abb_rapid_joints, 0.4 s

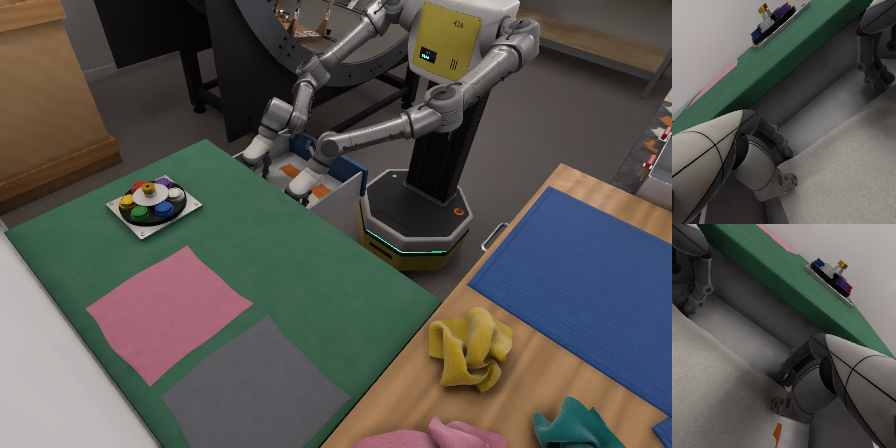R joints 43 32 -42 78 25 -64 45, 781 -235 712, 1 0 -100, 100 -2 1, 24, tips 15 30 134, 25 70 135, 7 71 135, -11 43 71. L joints 77 14 -83 41 -121 45 -129, 793 -38 713, 1 0 -100, -100 10 -1, 24, tips 15 -30 134, 26 -70 135, 7 -71 135, -11 -43 71. Torso joints 630. Base. Camera 1436 623 1593, -55 -43 -71, -66 75 6
T_ROB_R: MoveAbsJ [42.6,31.9,-42.0,78.1,25.3,-63.9,45.4], vmax, fine, tool0;
T_ROB_R: g_MoveTo 24.0;
T_ROB_R: Set_thumb [15.3,30.5,134.1];
T_ROB_R: Set_index [25.5,70.5,135.3];
T_ROB_R: Set_middle [7.1,71.0,135.4];
T_ROB_R: Set_ring [-10.6,43.5,71.4];
T_ROB_L: MoveAbsJ [77.5,14.3,-83.1,40.6,-121.0,45.5,-128.6], vmax, fine, tool0;
T_ROB_L: g_MoveTo 24.3;
T_ROB_L: Set_thumb [15.2,-30.2,134.0];
T_ROB_L: Set_index [25.8,-70.5,135.2];
T_ROB_L: Set_middle [6.8,-70.9,135.2];
T_ROB_L: Set_ring [-10.5,-43.4,71.0];
Set_torso [629.6];
Set_base [0.0,0.0,0.0];

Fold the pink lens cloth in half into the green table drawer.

T_ROB_R: MoveAbsJ [41.7,31.5,-42.0,77.8,21.3,-60.5,46.8], vmax, fine, tool0;
T_ROB_R: g_MoveTo 24.6;
T_ROB_R: Set_thumb [14.9,30.3,134.1];
T_ROB_R: Set_index [25.5,70.6,135.2];
T_ROB_R: Set_middle [7.1,71.1,135.4];
T_ROB_R: Set_ring [-10.7,43.9,70.9];
T_ROB_L: MoveAbsJ [77.9,14.7,-84.8,42.5,-125.5,43.6,-123.2], vmax, fine, tool0;
T_ROB_L: g_MoveTo 24.6;
T_ROB_L: Set_thumb [15.6,-30.3,134.3];
T_ROB_L: Set_index [25.8,-70.7,134.8];
T_ROB_L: Set_middle [6.8,-70.7,135.3];
T_ROB_L: Set_ring [-10.6,-43.4,71.1];
Set_base [-0.2,-0.2,0.0];
